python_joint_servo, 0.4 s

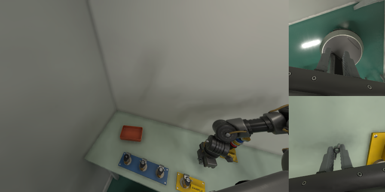R joints 67 65 -117 127 -53 -35 72, 274 -386 43, 1 0 -100, -94 35 -1, 16. L joints -32 17 -18 135 22 -100 -147, 189 259 19, 0 0 -100, 50 -87 0, 30. Torso joints 825. Base. Camera 130 -19 748, 73 -15 -67, -21 -98 0
right.servo_j([1.172, 1.140, -2.036, 2.209, -0.930, -0.604, 1.262])
right.gripper.move(0.016)
left.servo_j([-0.563, 0.292, -0.316, 2.357, 0.380, -1.746, -2.569])
left.gripper.move(0.030)
torso.move(0.825)
base.move(0.000, 0.000, 0.000)

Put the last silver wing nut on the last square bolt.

right.servo_j([1.294, 0.833, -2.028, 2.254, -1.142, -0.552, 0.853])
right.gripper.move(0.000)
left.servo_j([-0.566, 0.292, -0.316, 2.357, 0.380, -1.743, -2.570])
